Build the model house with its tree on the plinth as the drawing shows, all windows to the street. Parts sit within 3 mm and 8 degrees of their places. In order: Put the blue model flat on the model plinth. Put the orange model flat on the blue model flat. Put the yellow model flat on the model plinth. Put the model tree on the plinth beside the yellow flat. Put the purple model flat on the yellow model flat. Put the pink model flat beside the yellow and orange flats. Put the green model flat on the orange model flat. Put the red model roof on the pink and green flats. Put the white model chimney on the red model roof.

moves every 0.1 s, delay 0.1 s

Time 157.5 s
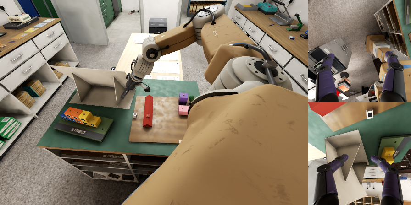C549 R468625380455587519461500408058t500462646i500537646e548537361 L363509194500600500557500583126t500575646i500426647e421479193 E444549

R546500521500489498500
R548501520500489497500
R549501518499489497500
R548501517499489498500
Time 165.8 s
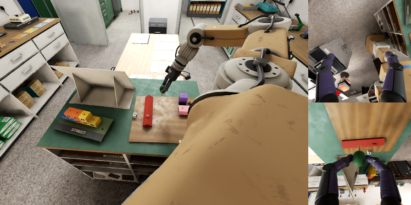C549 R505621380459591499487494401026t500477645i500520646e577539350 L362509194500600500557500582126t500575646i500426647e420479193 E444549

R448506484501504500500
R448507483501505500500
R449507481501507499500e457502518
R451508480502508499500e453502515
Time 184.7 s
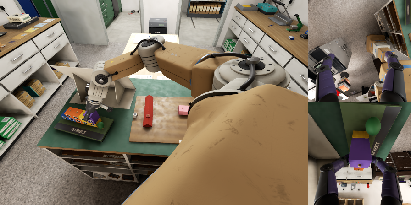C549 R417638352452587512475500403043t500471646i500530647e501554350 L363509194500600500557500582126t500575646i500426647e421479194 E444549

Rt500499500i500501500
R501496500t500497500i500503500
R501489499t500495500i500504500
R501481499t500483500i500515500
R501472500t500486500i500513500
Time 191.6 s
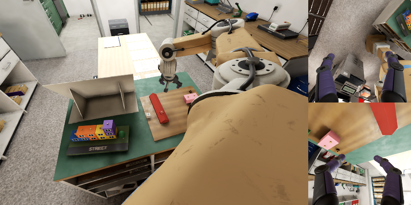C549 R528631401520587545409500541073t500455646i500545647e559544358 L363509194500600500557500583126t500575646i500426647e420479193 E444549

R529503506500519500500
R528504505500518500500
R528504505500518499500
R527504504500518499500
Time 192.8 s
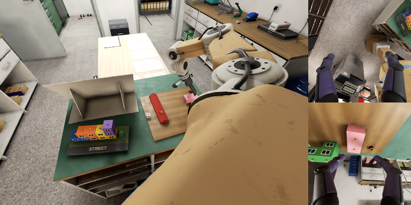C549 R559643402547587517466500594073t500455646i500545647e553549359 L362509194500600500557500582126t500575646i500426647e420479193 E444549

R504507493500507500500
R501501496500503500500
hold
hold
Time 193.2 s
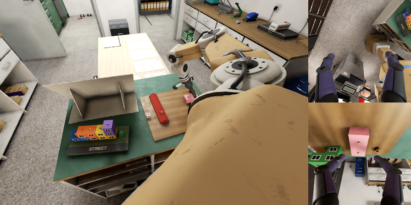C549 R560646401548587513473500596073t500455646i500545647e552551359 L362509194500600500557500583126t500575646i500426647e420479193 E444549

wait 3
R500498498
hold
R500498498
hold
R500498498
R500499498t500505500i500495500
R501505496501500500500
R502512495
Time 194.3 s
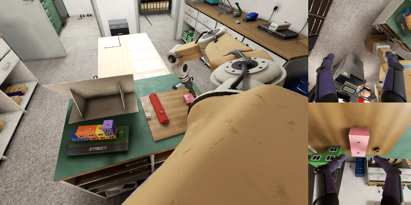C549 R560647400548587514473500596066t500458646i500542647e552552359 L362509194500600500557500583126t500575646i500426647e420479193 E444549

R501515496i500498500
R500517498t500507499i500489499
R500517499t500503499i500495499
R500516498t500510499i500486498
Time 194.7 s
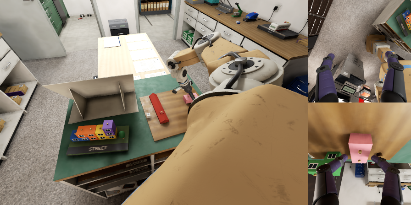C549 R560655400548587514473500596054t500464646i500534646e548556359 L362509194500600500557500583126t500575646i500426647e420479193 E444549

R501509498t500498500i500504500
R501502498
Ri500508501
Ri500503500
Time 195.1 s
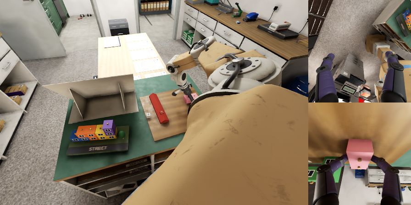C549 R560658399548587514473500596058t500462646i500537646e547558358 L363509194500600500557500583126t500575646i500426647e420479193 E444549

Ri500501500
hold
E501500
E511504
E523509
E527511
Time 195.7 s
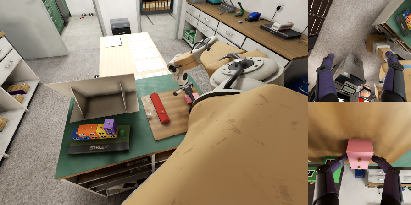C550 R566658397548587512477500597059t500462646i500538646e552558356 L361509199500600500560500580126t500575646i500426647e419479196 E446549

hold
hold
hold
hold
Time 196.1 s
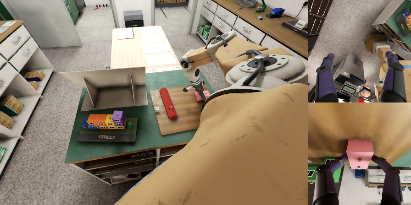C551 R577657393549587509483500599059t500462646i500538646e560557353 L359508209500600500565500576126t500575646i500426647e417478202 E450551

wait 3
Rt500505500i500495500
hold
Rt500505500i500495500
Rt500505500i500495500
Ri500495500
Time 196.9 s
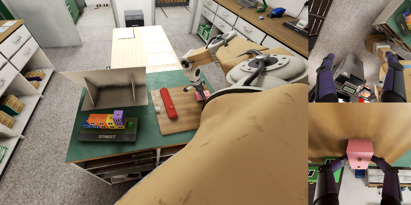C551 R577657393549587509483500599049t500467646i500533646e560557353 L359508209500600500565500576126t500575646i500426647e417478202 E450551

Rt500499500i500495500
Rt500502500i500497500
Rt500509498i500488497
Rt500516496i500480494
Rt500517495i500476492
R500495499500499500500t500518495i500475492
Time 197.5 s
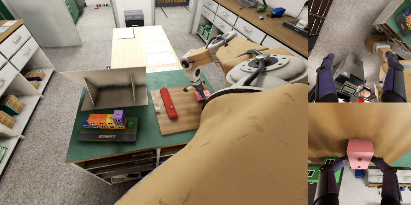C551 R577657393549587509483500599042t500470645i500529646e560557353 L359508209500600500565500576126t500575646i500426647e417478202 E450551

R499486498500497500500
R499480497500493500500
R499482497500487500500
R498486497500483500500
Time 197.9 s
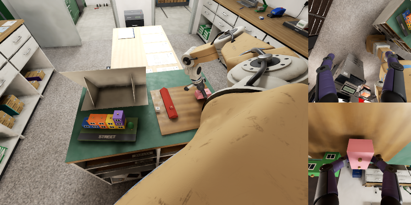C551 R577651392548587514472500596042t500471645i500529646e567552352 L359508209500600500565500576126t500575646i500426647e417478202 E450551

R497487496500482500500
R496486496500482500500
R494485495500482500500
R493484495500482500500
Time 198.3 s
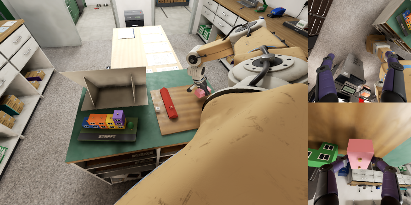C551 R575646392542587526447500585042t500471645i500529646e575547349 L359508209500600500565500576126t500575646i500426647e417478202 E450551

R492484494500482500500
R492484494500482500500
R491484494500482500500
R489483493500482500500
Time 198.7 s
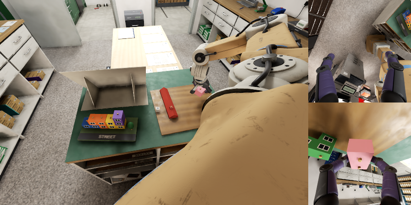C551 R571640390534587537426500567042t500471645i500529646e583542345 L359508209500600500565500576126t500575646i500426647e416478202 E450551

R487483493500482500500
R486484492500482500500
R485484492500481500500
R483485491500482500500
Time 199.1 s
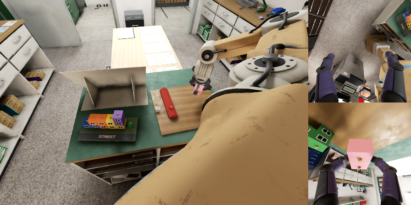C551 R564633387522587545410500545042t500471645i500529646e590539341 L359508209500600500565500576126t500575646i500426647e416478202 E450551

R482485490500482500500
R480484490500481500500e511498490
R479485490500481500500
R477485489500482501500
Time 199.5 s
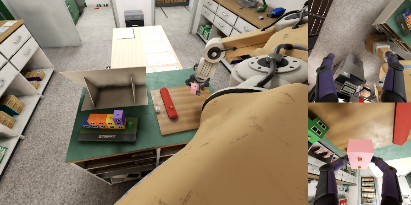C551 R555627384509587549402500518042t500471645i500529646e594537337 L359508209500600500565500576126t500575646i500426647e416478202 E450551

R476485488500482500500
R473485488500481500500
R472487487500482500500
R471487487500482501500
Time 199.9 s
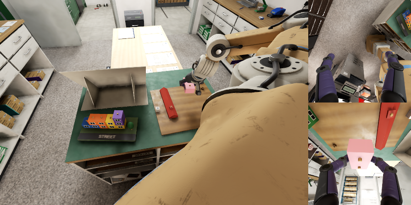C551 R544622379496587550400501491042t500471645i500529646e595536336 L359508209500600500565500576126t500575646i500426647e416478203 E450551

R470487486500482500500
R468487485500482500500
R466488485499482500500
R464489484499481500500
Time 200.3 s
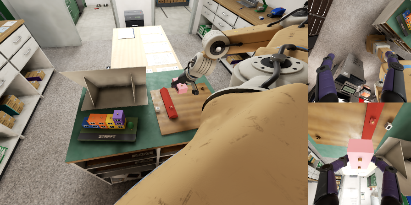C551 R529617374483587547407500464042t500471645i500529646e592537339 L359508209500600500565500576126t500575646i500426647e416478203 E450551

R462490484500481501500
R460490483500482501500
R458490482500482500500
R457491482500482500500
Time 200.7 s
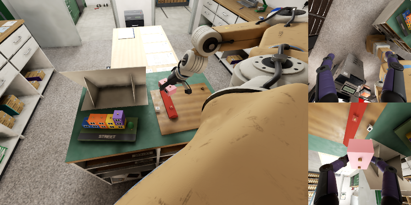C551 R512613367470587540420500440042t500471645i500529646e584539345 L359508209500600500565500576126t500575646i500426647e416478202 E450551

R456493481500482500500
R454494480500481500500e464502519
R453495480500482501500
R452496480500482501500
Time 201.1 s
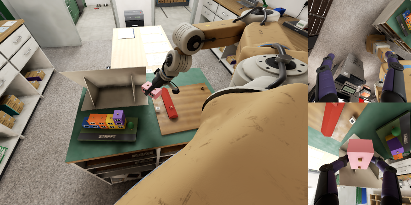C551 R492612359461587530439500420042t500471645i500529646e569540353 L359508209500600500565500576126t500575646i500426647e417478202 E450551

R452498479500483500500
R453499479500483500500
R452500480500483501500
R452503479500484501500
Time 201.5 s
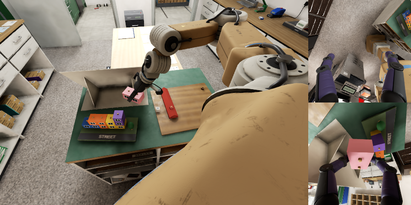C551 R470612350454587519462500407042t500471645i500529646e551543357 L360508209500600500565500576126t500575646i500426647e417478202 E450551

R452506480500484501500e456504500
R452509480500484501500e458507498
R455512481500485501500e460509495
R459516482500485500500e463513493
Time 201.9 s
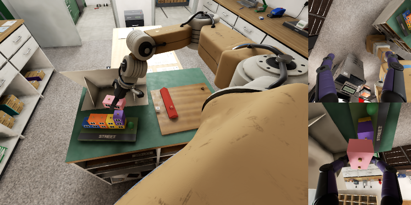C551 R449617342451587507485499401042t500471645i500529646e533546357 L360508209500600500565500576126t500575646i500426647e417478202 E450551

R469517487501488501500e473513493
R480514491500491501500
R492507496
R499502499
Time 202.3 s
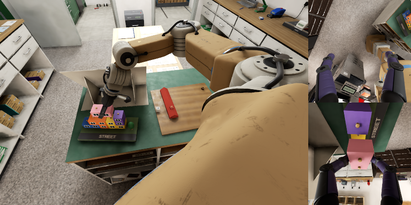C551 R440623338451587500499499400042t500471645i500529646e525549355 L360508209500600500565500576126t500575646i500426647e418478202 E450551

hold
hold
hold
hold
hold
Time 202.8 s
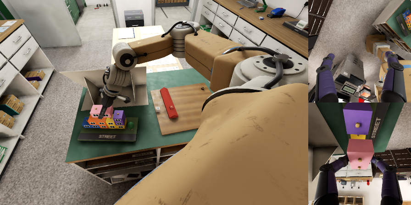C551 R439623338450587500498499400042t500471645i500529646e525550355 L360508209500600500565500576126t500575646i500426647e418478202 E450551

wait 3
R499503503
R498508506
R498512504
R500514500
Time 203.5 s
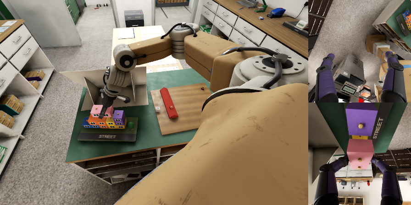C551 R438627340450587500498499400042t500471645i500529646e524552354 L360508209500600500565500576126t500575646i500426647e418478202 E450551

R503516499
R505518499
R504516500
R502512499
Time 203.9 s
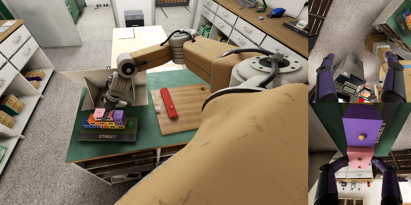C551 R439635340450587500498499400042t500471645i500529646e525556353 L360508209500600500565500576126t500575646i500426647e418478202 E450551

R501505499
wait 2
Rt500509498i500487497
R501498500t500501500i500499500
Rt500498500i500502500
R501496499t500496500i500503500
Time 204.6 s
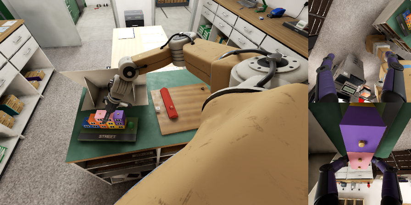C551 R439636340450587500498499400044t500470646i500531646e525557353 L360508209500600500565500576126t500575646i500426647e418478202 E450551

R501485499t500489500i500509500
R503474501500501500500t500486500i500514500
R513469510500505500500i500511500
R524471519500511500500t500495500
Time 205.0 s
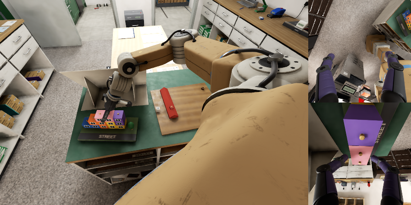C551 R440629341450587501497499400067t500457646i500542647e528552355 L360508209500600500565500576126t500575646i500426647e418478202 E450551

R536478522500513500500
R545485521500514500500
R549489519500514500500
R550492517500513499500e541491500
